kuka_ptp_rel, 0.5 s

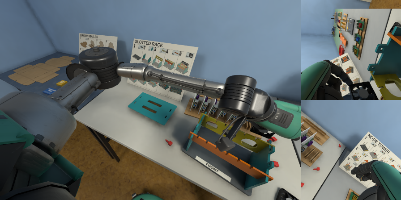R joints 78 104 -37 129 97 -79 30, 381 -358 1129, 0 0 -100, 100 1 0, 96, tips 15 -12 123, 21 106 124, 4 106 125, -13 107 122, -28 104 102. L joints 96 23 -92 112 50 -41 -8, 456 -158 980, 65 -18 -74, 20 98 -6, 28, tips 17 -18 125, 15 -78 125, 6 -46 63, -10 -43 56, -22 -42 51. Torso joints 233. Base. Head 28 37. Camera 136 40 1289, 62 37 -69, 46 -88 -6

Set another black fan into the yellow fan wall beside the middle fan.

L: PTP_REL {A1 -0.92, A2 0.50, A3 -0.18, A4 -0.01, A5 -0.09, A6 0.83, A7 -0.07}
L: GRIP(13.1)
